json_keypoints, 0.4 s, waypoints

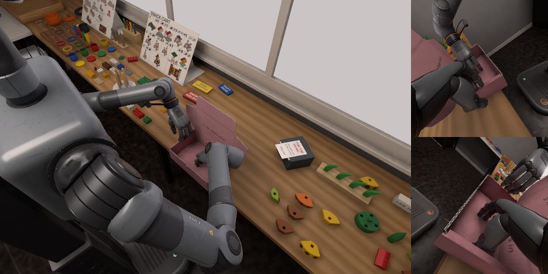R 426 -60 818, 1 1 -100, -12 99 1, 77, tips 16 0 124, 28 93 125, 6 94 124, -17 93 121. L 412 126 892, -9 2 -100, -10 99 3, 29, tips 16 -23 124, 26 -69 124, 6 -68 123, -15 -70 121. Base. Camera 95 -462 1710, 39 48 -79, 78 -63 0
{"right": {"points": [424.1, -60.6, 938.4, 431.4, -107.6, 818.2, 419.8, -11.7, 818.7], "thumb": [16.0, 0.1, 123.6], "index": [27.8, 92.7, 124.5], "middle": [5.6, 93.7, 124.4], "ring": [-16.7, 92.9, 120.9]}, "left": {"points": [422.4, 123.3, 1011.7, 409.1, 150.3, 893.0, 414.1, 101.9, 891.4], "thumb": [16.4, -23.0, 123.8], "index": [25.5, -68.7, 124.0], "middle": [5.6, -67.8, 123.2], "ring": [-14.6, -69.8, 120.6]}, "base": [0.0, 0.0, 0.000]}

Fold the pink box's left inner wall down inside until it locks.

{"right": {"points": [424.8, -61.3, 931.2, 431.1, -110.9, 811.7, 419.0, -14.1, 810.8], "thumb": [15.9, -1.9, 123.6], "index": [27.9, 92.4, 124.4], "middle": [5.6, 93.0, 126.4], "ring": [-16.3, 93.2, 120.9]}, "left": {"points": [423.3, 124.6, 995.2, 408.5, 155.6, 877.2, 414.0, 102.7, 874.6], "thumb": [16.5, -23.4, 123.0], "index": [25.5, -72.3, 125.0], "middle": [5.6, -73.3, 126.3], "ring": [-14.6, -70.9, 120.8]}, "base": [0.0, 0.0, -0.001]}
